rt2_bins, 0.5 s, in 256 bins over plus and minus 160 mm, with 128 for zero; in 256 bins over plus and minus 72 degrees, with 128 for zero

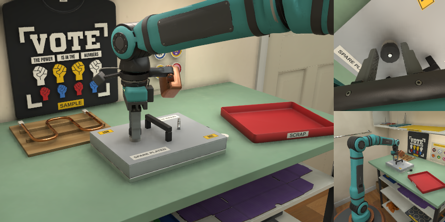R 678 178 74, 1 0 -100, 93 -37 0, 41. Camera -69 590 432, 78 -53 -34, -56 -83 2

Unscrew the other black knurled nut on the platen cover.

0 128 128 128 128 128 126 254
